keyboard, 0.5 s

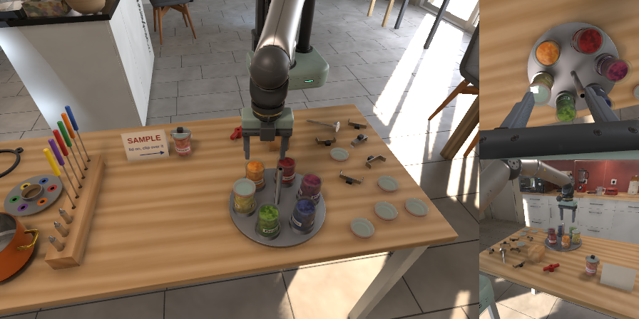R 53 481 510, 0 100 0, 100 0 -2, 75. Base. Camera 667, -1 70 71, 100 2 0

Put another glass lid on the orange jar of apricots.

> d103 r1 w69
